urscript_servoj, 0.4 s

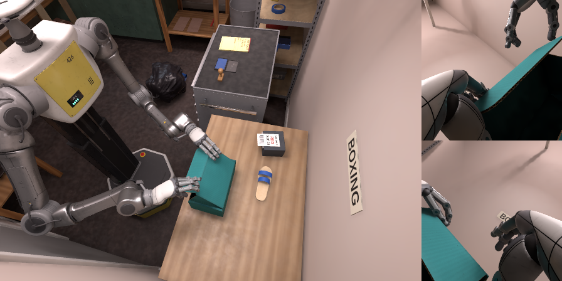R joints 13 41 -31 109 13 -13 22, 663 -193 245, 65 35 -68, 51 46 73, 76, tips 12 10 134, 25 113 135, 6 90 135, -11 91 131. L joints 10 3 -27 91 -8 -6 2, 682 7 181, 78 -28 -56, -42 43 -80, 104, tips 9 11 133, 25 -109 136, 7 -113 136, -11 -113 132. Torso joints 927. Base. Camera 882 -419 1083, -22 47 -85, 94 33 -6
servoj([0.2225, 0.7204, -0.5492, 1.9045, 0.2196, -0.2186, 0.3871]) # right
rq_move(69) # right
set_thumb([0.012, 0.010, 0.134]) # right
set_index([0.025, 0.113, 0.135]) # right
set_middle([0.006, 0.090, 0.135]) # right
set_ring([-0.011, 0.091, 0.131]) # right
servoj([0.1777, 0.0448, -0.4790, 1.5854, -0.1312, -0.1131, 0.0342]) # left
rq_move(0) # left
set_thumb([0.009, 0.011, 0.133]) # left
set_index([0.025, -0.109, 0.136]) # left
set_middle([0.007, -0.113, 0.136]) # left
set_ring([-0.011, -0.113, 0.132]) # left
set_torso([0.927])
set_base([0.000, 0.000, 0.0000])

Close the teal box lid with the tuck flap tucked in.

servoj([0.2410, 0.6054, -0.5436, 2.0243, 0.1624, -0.5290, 0.4339]) # right
rq_move(86) # right
set_thumb([0.013, 0.014, 0.134]) # right
set_index([0.025, 0.112, 0.135]) # right
set_middle([0.006, 0.087, 0.135]) # right
servoj([0.1781, 0.0444, -0.4775, 1.5828, -0.1306, -0.1125, 0.0334]) # left
set_thumb([0.009, 0.009, 0.134]) # left
set_index([0.024, -0.112, 0.135]) # left
set_base([0.000, 0.000, 0.0001])
